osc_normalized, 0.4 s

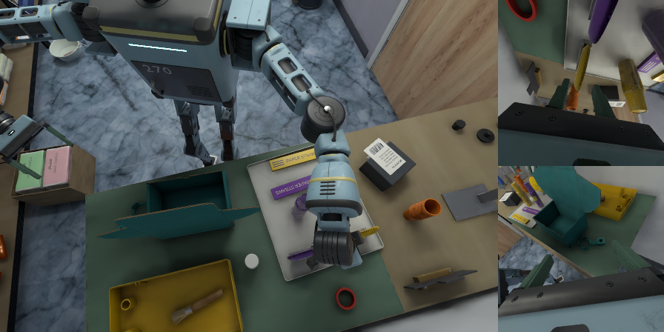R 453 -252 284, 32 75 -58, 92 -40 0, 110. L 518 616 185, -25 44 -86, -88 -48 1, 42. Base. Camera 638 373 940, -36 -9 -93, -18 98 -3

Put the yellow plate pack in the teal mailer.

[0.000, 0.000, 0.000, 0.000, 0.000, 0.000, -1.00, -0.063, 0.121, -0.296, 0.000, 0.000, 0.000, 0.34, 0.000, 0.000, 0.000]
